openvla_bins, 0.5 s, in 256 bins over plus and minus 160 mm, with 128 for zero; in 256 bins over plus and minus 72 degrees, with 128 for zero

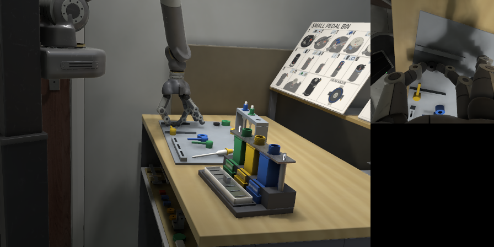R -45 -9 1618, -6 97 24, 93 -3 36, 22, tips 0 -25 176, 30 110 169, 0 20 178, -30 111 167. Base. Camera 1234, 6 -97 -24

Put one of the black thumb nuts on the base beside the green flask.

138 101 102 128 124 127 12 128 128 128 128 122 131 128 128 128 128 121 132 128 128 128
